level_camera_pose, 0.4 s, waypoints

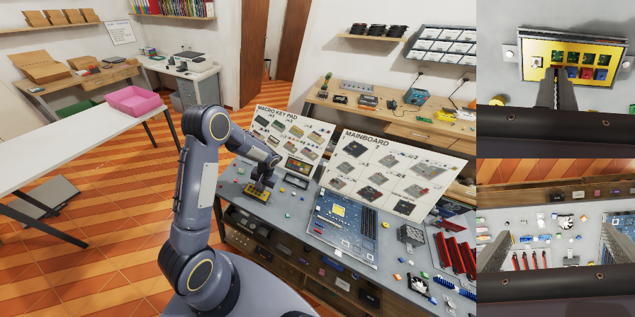R 585 428 -25, 0 100 0, -86 0 51, 110. L 114 655 432, 0 100 0, -86 0 51, 3. Base. Camera 695, 0 71 70, 100 0 0
R646607244500600500414500551110 L528664358500600500414500551003 B500500500

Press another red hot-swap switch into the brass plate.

L528664358500600500414500551018
